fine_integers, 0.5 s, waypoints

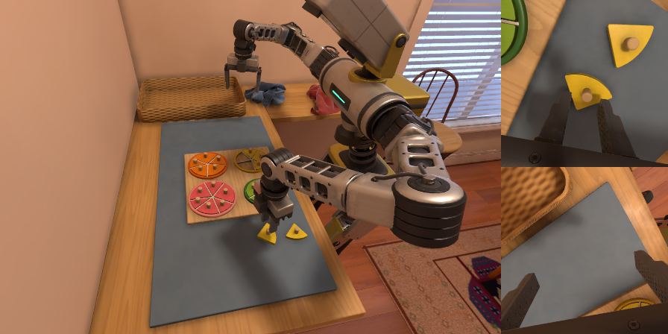R 318 -359 1026, 0 0 -100, -93 37 0, 110. L 358 217 906, 0 0 -100, -27 96 0, 31. Base. Camera 531 640 1497, -19 -73 -66, -97 22 4
31796,-35920,102590,-17600,26006,-33,10984,35801,21703,90646,4253,-31124,51,3092,0,0,0

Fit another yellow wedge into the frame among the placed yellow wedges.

31793,-35950,102560,-17603,26009,-32,10984,35829,22032,87696,4290,-31158,-42,3092,-17,0,-1
